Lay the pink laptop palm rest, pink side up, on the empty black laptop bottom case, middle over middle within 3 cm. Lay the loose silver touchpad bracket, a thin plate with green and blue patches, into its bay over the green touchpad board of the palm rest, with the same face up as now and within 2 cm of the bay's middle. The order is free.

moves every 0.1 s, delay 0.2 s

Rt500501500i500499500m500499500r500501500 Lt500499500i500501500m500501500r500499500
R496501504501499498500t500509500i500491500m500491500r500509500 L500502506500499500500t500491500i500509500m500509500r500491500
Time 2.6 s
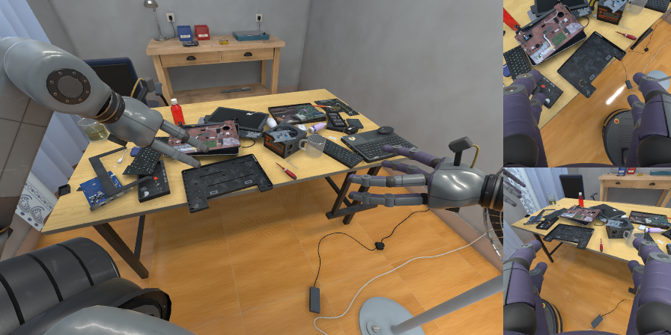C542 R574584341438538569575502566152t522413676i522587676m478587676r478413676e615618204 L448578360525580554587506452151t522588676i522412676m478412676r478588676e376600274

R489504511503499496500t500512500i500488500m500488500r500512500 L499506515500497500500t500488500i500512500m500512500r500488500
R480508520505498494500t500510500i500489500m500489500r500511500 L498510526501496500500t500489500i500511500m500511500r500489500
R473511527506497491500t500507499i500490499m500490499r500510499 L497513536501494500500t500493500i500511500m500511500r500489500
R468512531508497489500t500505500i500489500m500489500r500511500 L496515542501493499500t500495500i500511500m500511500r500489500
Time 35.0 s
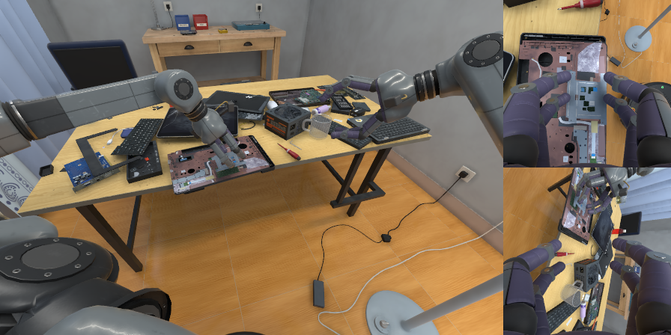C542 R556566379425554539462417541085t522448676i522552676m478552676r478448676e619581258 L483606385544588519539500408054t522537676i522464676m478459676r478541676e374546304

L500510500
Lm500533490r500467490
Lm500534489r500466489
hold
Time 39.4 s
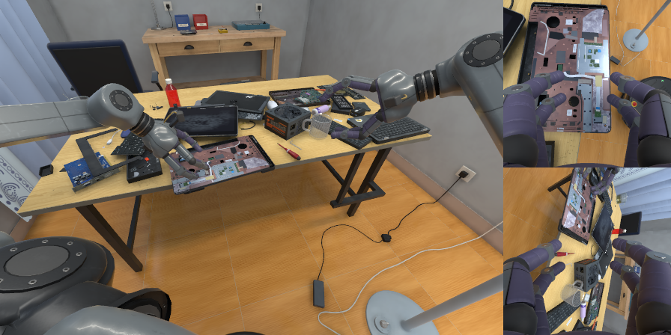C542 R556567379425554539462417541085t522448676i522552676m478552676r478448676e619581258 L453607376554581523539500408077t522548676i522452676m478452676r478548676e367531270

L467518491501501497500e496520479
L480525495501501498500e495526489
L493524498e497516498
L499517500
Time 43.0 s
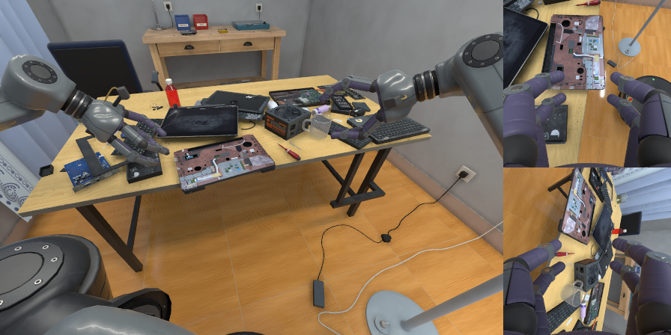C542 R556567379425554539462417541085t522448676i522552676m478552676r478448676e619581258 L432587370560576525538500408077t522548676i522452676m478452676r478548676e366539251

hold
hold
L500500500
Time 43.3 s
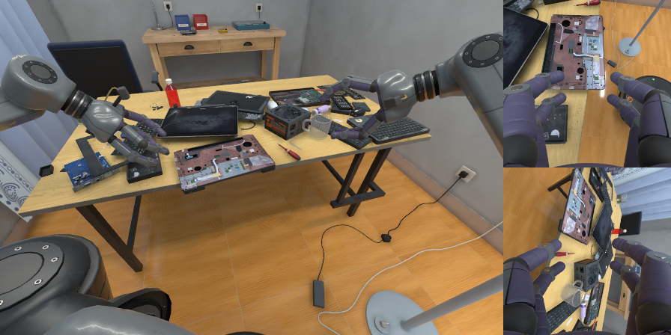C542 R556567379425554539462417541085t522448676i522552676m478552676r478448676e619581258 L432587370560576525538500408077t522548676i522452676m478452676r478548676e366539251

done
